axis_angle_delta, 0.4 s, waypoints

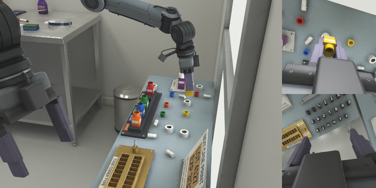R 379 -275 272, 34 0 -94, 0 -100 0, 94. L 378 448 91, 19 7 -98, 34 -94 0, 27. Base. Camera 713 -544 586, -43 78 -46, 87 49 1

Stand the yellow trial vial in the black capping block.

right position: 0.0 0.0 0.0
left position: -12.0 -6.5 0.2; rotation: -0.03 0.03 -1.00 3.3; gripper: 2.2
base: 0.0 0.0 0.0
